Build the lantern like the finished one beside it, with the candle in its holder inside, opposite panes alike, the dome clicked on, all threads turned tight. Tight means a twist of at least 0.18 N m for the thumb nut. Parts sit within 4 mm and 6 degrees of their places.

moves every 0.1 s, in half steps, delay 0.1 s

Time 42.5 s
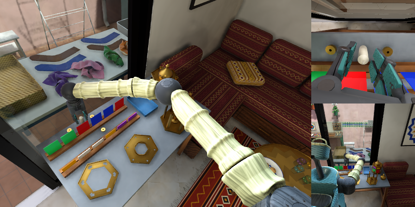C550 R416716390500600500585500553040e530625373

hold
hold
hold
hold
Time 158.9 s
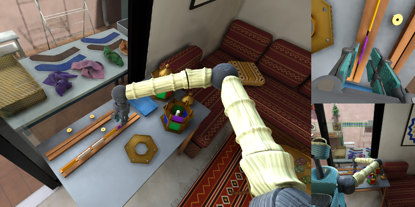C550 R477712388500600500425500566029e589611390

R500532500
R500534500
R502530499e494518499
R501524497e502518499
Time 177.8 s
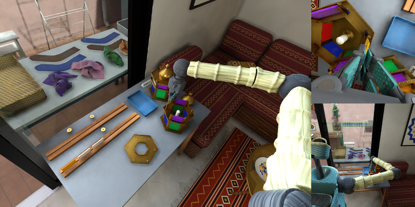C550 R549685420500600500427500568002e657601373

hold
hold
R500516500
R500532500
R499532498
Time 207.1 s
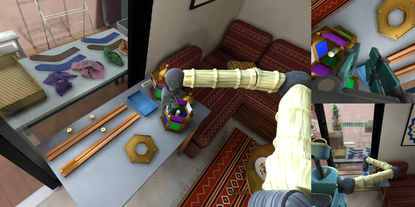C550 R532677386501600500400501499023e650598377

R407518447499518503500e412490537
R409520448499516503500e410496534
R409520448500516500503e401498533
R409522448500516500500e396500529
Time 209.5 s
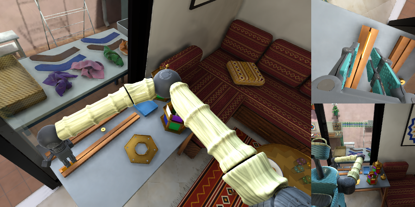C550 R421708323501600500424500565029e525613371

R488520493
R495514496
R500504500
R501498502500502500500
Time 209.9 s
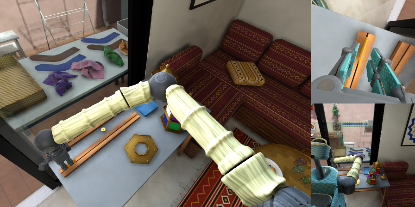C550 R419711322500600500424500565029e523614369

R501498502
hold
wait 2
R503500501
hold
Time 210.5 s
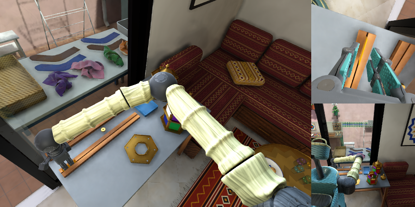C550 R420710322500600500425500566029e523614370

hold
hold
R500514500e503516501
R500526500
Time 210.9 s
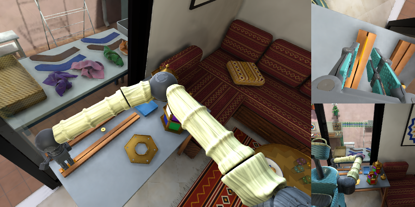C550 R420712322500600500425500566029e523616370

R500534500
R500534500
R502532499
R500522500e498518497
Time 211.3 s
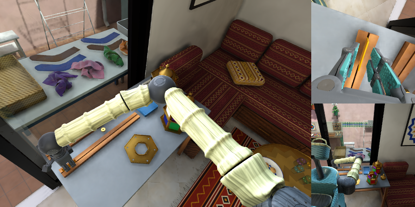C550 R420719322501600500425500566029e522619369

R500512500
hold
hold
R499500498500500500471
R500500500
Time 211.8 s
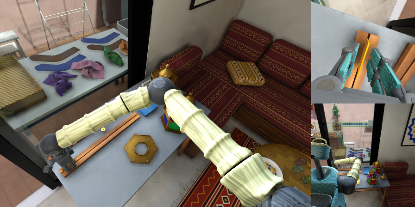C550 R420721322500600500425500566029e523621369

hold
hold
hold
hold
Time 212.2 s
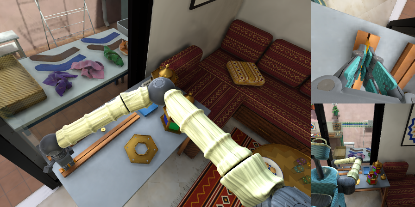C550 R420721323500600500425500566002e523621369

R500478500
R503456501e507478507
R511446505e516470513
R520448508e524468518
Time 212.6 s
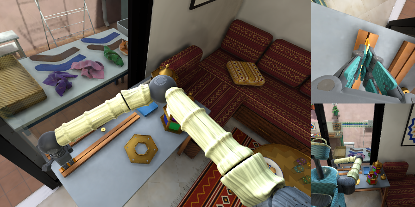C550 R420715323500600500425500566002e523618369

R533454514e534470523
R543462521e544472526
R557470527e557476531
R569476531e569480535
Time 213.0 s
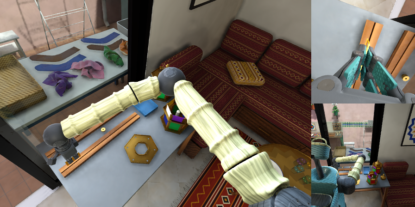C550 R430704328500600500425500566002e534610376

R583478538e583482538
R589474544e591476538
R595476545
R595476545e599478530
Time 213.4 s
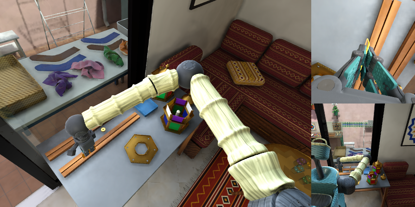C550 R450699337500600500425499566002e554605384

R595474545499502498500e604482526
R595474545e605480521
R595474545e610480517
R597476543e612486512
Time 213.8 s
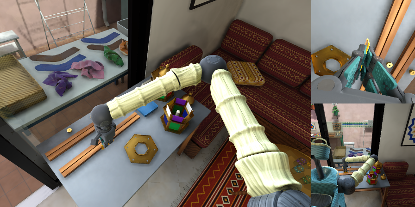C550 R468694346499600500425500567002e572601389

R594474547e613482506
R595478545e608488500
R595476545e612488495
R595474545e616490490
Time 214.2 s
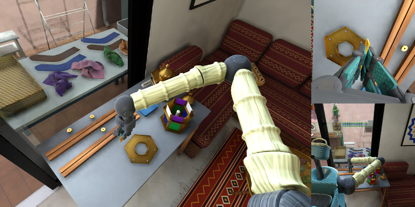C550 R492688357500600500425500566002e604598390

R595474545e617492484
R595474545e615494478
R593474546e612498473
R593476546499502498500e606500467
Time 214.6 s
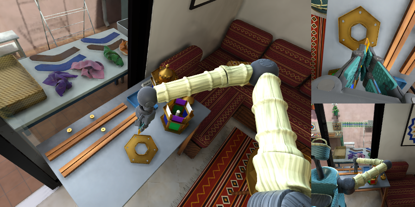C550 R514683367500600500425500566002e630597385

R593476546e610502462
R595478545e606508457
R595480545502500499500e603510452
R595484545
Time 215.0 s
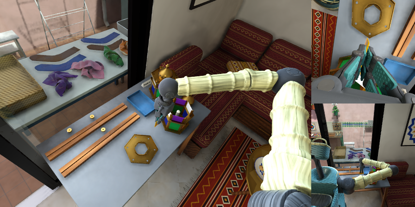C550 R532678376499600500426500567002e648598378

R596488546
R596492546
R594498543
R587502540
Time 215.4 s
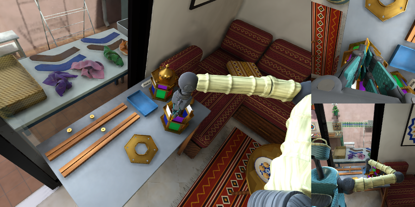C550 R557676388499600500426500567002e674603362

R575502536
R562502531502502499500
R550502524
R538502518
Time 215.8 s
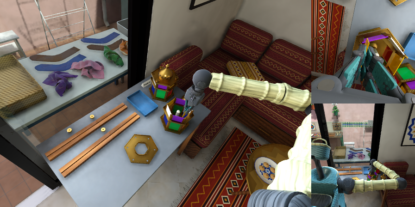C550 R571677395499600500427499568002e684607353

R524506510499500498500
R513510506
hold
R500500500
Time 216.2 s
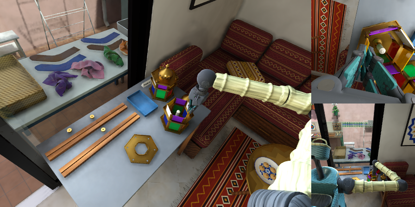C550 R575678397500600500427500568002e686608351

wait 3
R499500498
R496500498
hold
hold
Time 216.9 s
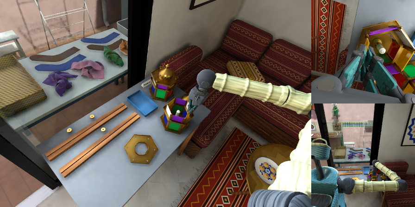C550 R575679397500600500427500568002e686608352

R501500497
hold
hold
R499500498
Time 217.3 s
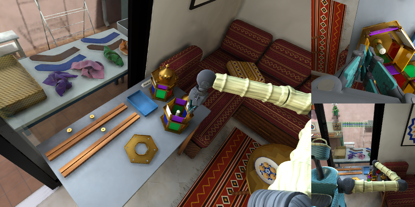C550 R575679396500600500427500568002e686608351

R499504498
R499508498
R499508498
R499508498
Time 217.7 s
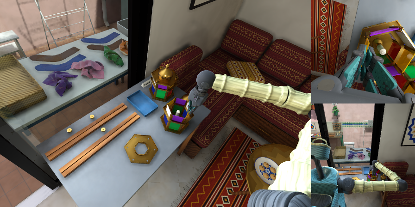C550 R575680396500600500427500568002e686608352

R500508500
R500508500
R499508498
R499510498
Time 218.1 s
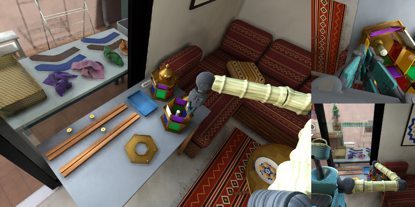C550 R575682396500600500427500568002e686608352

R499510498
R499508498
R499508498
R499506498
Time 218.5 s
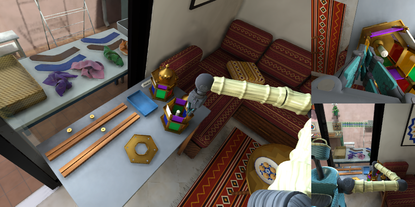C550 R575685396500600500426500568002e685608352

hold
hold
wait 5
R499514498
R499530498
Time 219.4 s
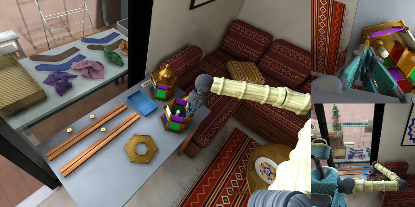C550 R575685396500600500427500568002e685608352

R499530498
R499524498
R499520498
R499516498
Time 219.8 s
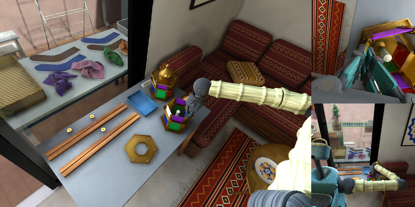C550 R575692396500600500427500568002e684608353

R499508498
hold
hold
R500500500500500500500
hold
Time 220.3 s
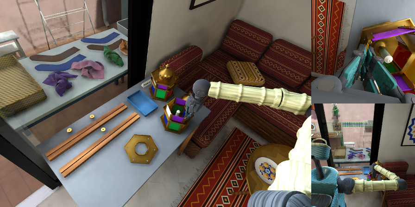C550 R575693396501600501426500568002e684608353

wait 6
R499500498500500500514
hold
hold
hold
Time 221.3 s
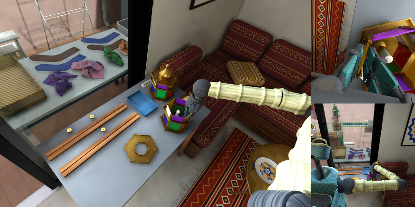C550 R575693396501600501426500568020e684608353

hold
hold
hold
hold
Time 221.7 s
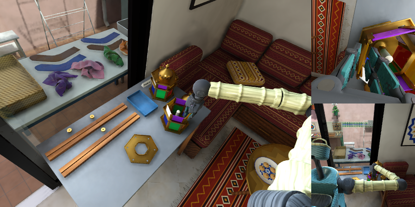C550 R575693396501600501426500568020e684608353

R499480498498500501500
R499460498
R499444498
R495438496500500500503
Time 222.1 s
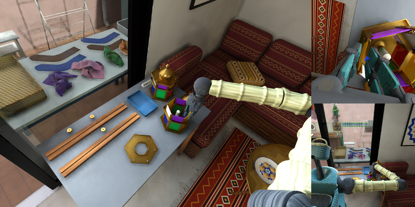C550 R575687396500600500427500568020e685608352

R487444492
R479458487499498498505
R468472481499496498500
R456482474500496500507
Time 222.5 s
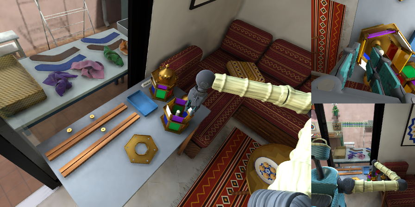C550 R572676394500600500426500567028e683606354

R445494465500496500500
R434504460500496500510
R424514455500494500500
R418522449500494500510
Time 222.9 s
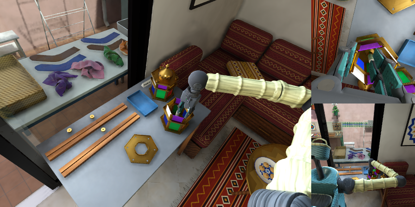C550 R561675388500600500424500565046e677603360

R418532449500494500500e425486553
R421540450499492503509
R424550452499492503500
R428558454500492500510
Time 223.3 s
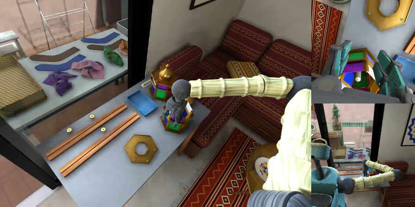C550 R541684375500600500420500560066e656599374

R431564458500494500500e409506544
R432566459498494501510e413516539
R432566459499492503500e408518535
R434566460501492502507e413520532
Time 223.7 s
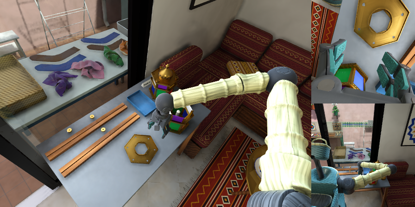C550 R525698366501600500417501556086e634601383

R441560462501494502500
R447550468501496502504
R459540475499496503500
R471534481
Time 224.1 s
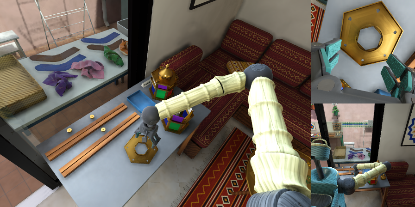C550 R513711358500600500415500552097e617605388

R482530488500498500500e473520506
R491526494
R496518498
hold
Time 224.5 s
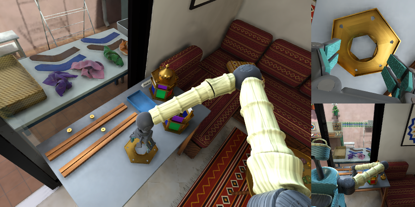C550 R509717356500600500414500551098e612608389

hold
hold
R499512498
R499528498
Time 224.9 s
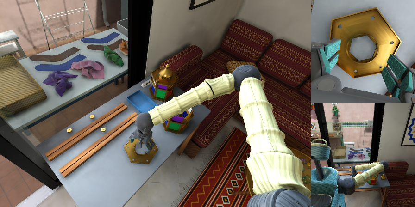C550 R509718356500600500414500551098e612608389

R501536497
R501538497e493524500
R501534497
R501528497
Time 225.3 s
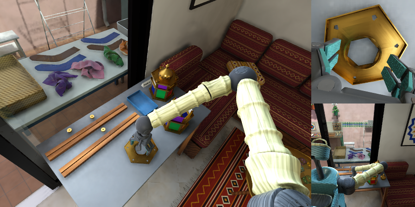C550 R509726355500600500414500551098e610613389

R500514500
R500504500
hold
R499498498500500500481
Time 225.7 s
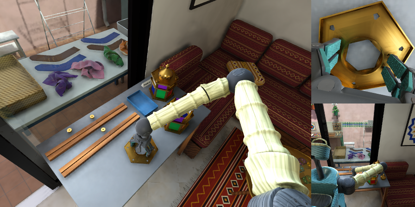C550 R509729356500600500414500551097e609613389

R499498498
hold
hold
hold
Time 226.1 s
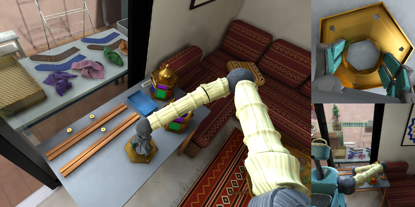C550 R509729355500600500414500551084e609613389

R500500500500500500494
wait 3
R500480500
R501456502
R504432507e527470497
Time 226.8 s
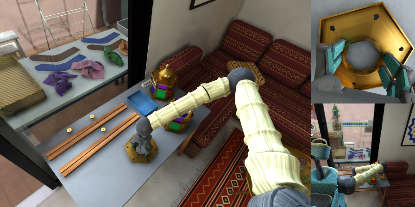C550 R510725356500600500414500551083e611611389

R512416511500502500500e542468494
R522412519500504500500
R529414529500506500500
R532412534500506500500e568464483
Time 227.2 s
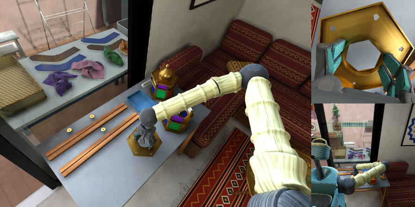C550 R514706360500600500415500553083e622602387

R536410536500506500500e568472479
R541416540499506498500e566474477
R546422546502506499500e567478474
R553432554502508499500e576486470
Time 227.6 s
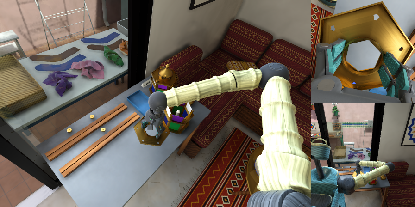C550 R523688369500600500418500557083e638597382

R560446561500508500500e579496466
R566464566500508500500e578506465
R568478570500508500500
R571492570502506499500
